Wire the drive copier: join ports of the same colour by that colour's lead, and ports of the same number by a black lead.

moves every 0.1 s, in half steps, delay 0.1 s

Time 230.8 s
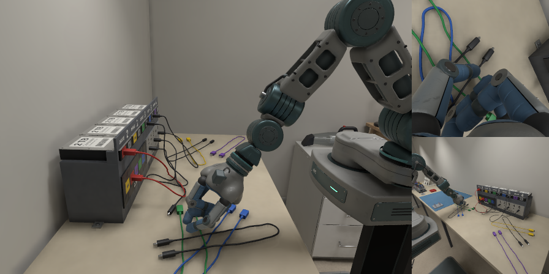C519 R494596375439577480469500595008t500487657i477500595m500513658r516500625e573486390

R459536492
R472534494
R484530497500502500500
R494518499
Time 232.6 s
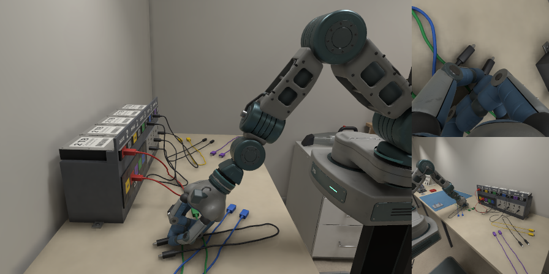C519 R487604373438576481471500596000t500495655i477500595m500510655r516500625e564493388

R539476513
R553464517
R555462515
R539462511
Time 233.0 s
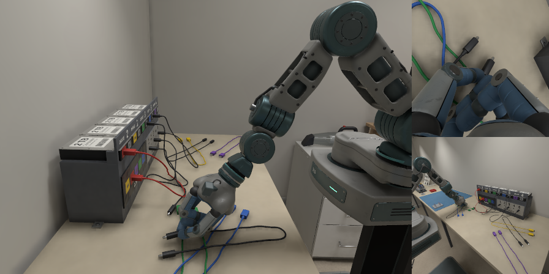C519 R495598376438577481471500596000t500495655i477500595m500510655r516500625e573486390

R524466506
R510480503500500500500
hold
hold
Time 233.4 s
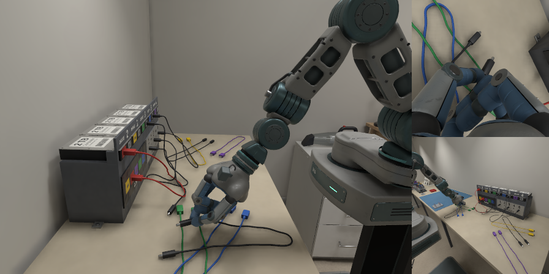C519 R500593377438576481471500596000t500495655i477500595m500510655r516500625e578482390

hold
R516480501500504502500
R532460501500508502500
R536456499500508502500
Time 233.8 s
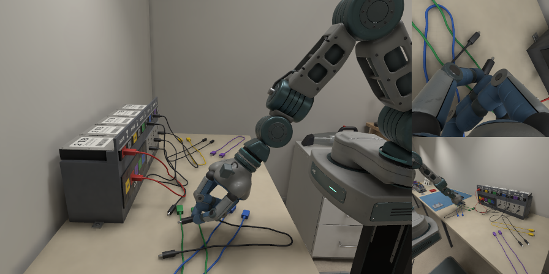C519 R503589377437576483474500597000t500495655i477500595m500510655r516500625e583479390

R526466498500508502500
R514484501
hold
R500500500
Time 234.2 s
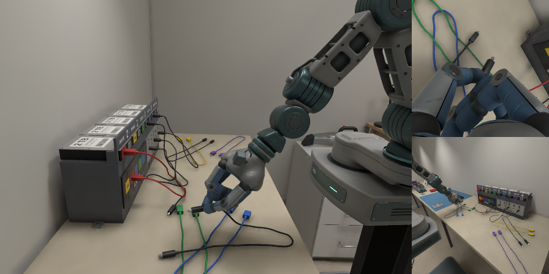C519 R507584377436575485477500597000t500495655i477500595m500510655r516500625e590476388

hold
hold
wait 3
R498500498
R496502496500502500500
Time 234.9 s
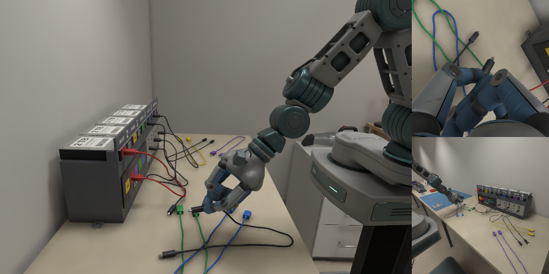C519 R507584377436575485477500597000t500495655i477500595m500510655r516500625e590476388

R497502494
R495502492500504500500
R493502489500506500500
R493502487500506500500
